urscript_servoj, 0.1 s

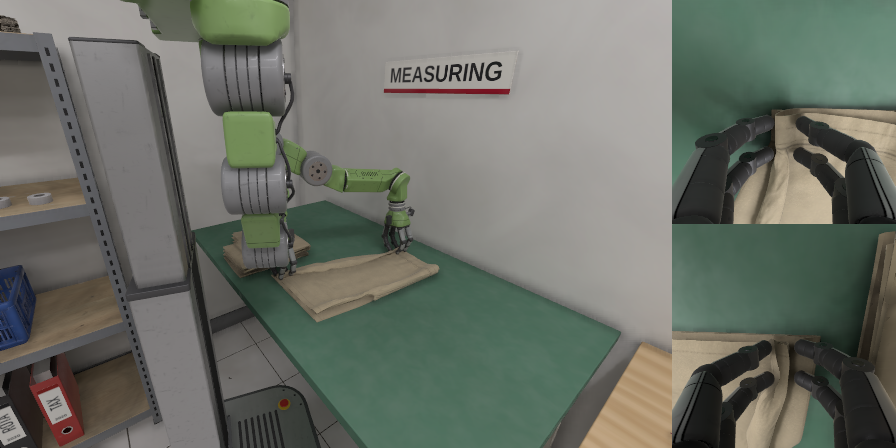R joints -77 -1 16 85 127 133 101, 175 145 25, 3 -12 -99, -28 95 -12, 22, tips 18 -19 147, 18 19 146, -18 18 146, -18 -19 146. L joints 0 24 23 36 156 99 -104, 609 167 27, 3 -12 -99, 28 -95 12, 21, tips 18 19 147, 18 -18 147, -18 -18 146, -18 18 146. Torso joints 797. Base. Camera 25 -747 566, 32 86 -39, 94 -34 1
servoj([-1.3485, -0.0257, 0.2811, 1.4752, 2.2214, 2.3229, 1.7625]) # right
rq_move(211) # right
set_thumb([0.018, -0.019, 0.147]) # right
set_index([0.018, 0.019, 0.146]) # right
set_middle([-0.018, 0.018, 0.146]) # right
set_ring([-0.018, -0.019, 0.146]) # right
servoj([-0.0051, 0.4262, 0.4096, 0.6341, 2.7297, 1.7242, -1.8230]) # left
rq_move(212) # left
set_thumb([0.018, 0.019, 0.147]) # left
set_index([0.018, -0.018, 0.147]) # left
set_middle([-0.018, -0.018, 0.146]) # left
set_ring([-0.018, 0.018, 0.146]) # left
set_torso([0.797])
set_base([0.000, 0.000, 0.0000])

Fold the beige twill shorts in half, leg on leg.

servoj([-1.3447, -0.0270, 0.2712, 1.4899, 2.2582, 2.2882, 1.7852]) # right
rq_move(199) # right
set_thumb([0.018, -0.022, 0.147]) # right
set_index([0.018, 0.021, 0.147]) # right
set_middle([-0.018, 0.022, 0.147]) # right
set_ring([-0.018, -0.022, 0.146]) # right
servoj([-0.0054, 0.4262, 0.4133, 0.6301, 2.7076, 1.7349, -1.8249]) # left
rq_move(202) # left
set_thumb([0.018, 0.020, 0.147]) # left
set_index([0.018, -0.021, 0.147]) # left
set_middle([-0.018, -0.021, 0.146]) # left
set_ring([-0.018, 0.021, 0.147]) # left
set_base([0.000, 0.000, 0.0002])
